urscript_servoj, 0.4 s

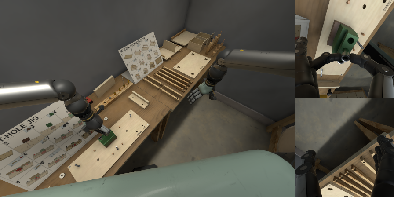R joints 101 59 -125 90 -64 5 31, 519 -432 121, 0 0 -100, 0 100 0, 126, tips 0 -75 145, 23 74 147, 0 74 147, -23 74 147. L joints 95 49 -117 121 -64 5 -140, 376 192 130, -19 -16 -97, -47 -85 23, 13, tips 0 18 129, 23 -82 144, 0 -13 130, -23 -82 144. Torso joints 855. Base. Head -9 53. Camera 128 -12 733, 59 -9 -80, -16 -99 0
servoj([1.7587, 1.0282, -2.1733, 1.5782, -1.1256, 0.0910, 0.5398]) # right
rq_move(0) # right
set_thumb([0.000, -0.075, 0.145]) # right
set_index([0.023, 0.074, 0.147]) # right
set_middle([0.000, 0.074, 0.147]) # right
set_ring([-0.023, 0.074, 0.147]) # right
servoj([1.6633, 0.8532, -2.0333, 2.1154, -1.1181, 0.0869, -2.4374]) # left
rq_move(228) # left
set_thumb([0.000, 0.018, 0.129]) # left
set_index([0.023, -0.082, 0.144]) # left
set_middle([0.000, -0.013, 0.130]) # left
set_ring([-0.023, -0.082, 0.144]) # left
set_torso([0.855])
set_base([0.000, 0.000, 0.0000])
set_head([-0.1566, 0.9308])

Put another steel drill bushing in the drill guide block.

servoj([1.6434, 0.8470, -2.0391, 2.1074, -1.1052, 0.0684, -2.4430]) # left
rq_move(255) # left
set_thumb([0.000, 0.015, 0.127]) # left
set_middle([0.000, -0.008, 0.128]) # left
set_base([0.000, 0.000, -0.0004])
